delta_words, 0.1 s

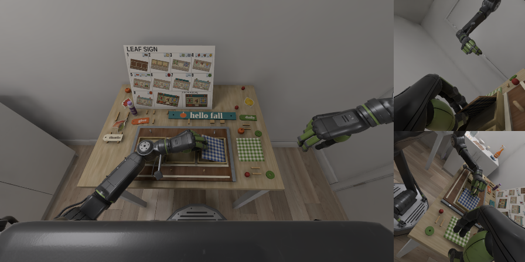R 362 415 221, 1 100 -1, -100 1 2, 28, tips 15 25 124, 24 68 125, 7 68 125, -10 40 66, -21 39 60. L 29 539 288, 78 58 23, -59 81 -5, 0, tips 15 -36 124, 24 -51 125, 6 -52 124, -10 -42 58, -22 -41 53. Base. Head 0 56. Camera 1408, 0 83 56, 100 0 0

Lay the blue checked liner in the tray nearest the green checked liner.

R right 0 tipaway 0 open 1t500500500r500500500l500500500 L left 4 down 8 away 1 tipaway 0 close 1t500496499i499502499m500500499l500500500 B500500500 E501500
